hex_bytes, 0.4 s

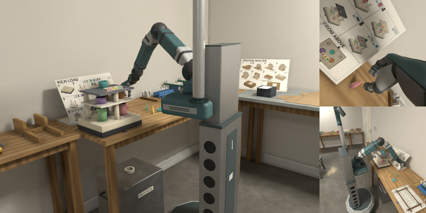R -252 425 1951, -1 97 26, -75 -18 64, 30, tips 15 23 124, 21 68 125, 4 69 125. Base. Camera 1326, -1 25 97, 100 3 0

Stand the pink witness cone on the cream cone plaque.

870798A39800800800B598008007FA8007FE7FA800800800800800800
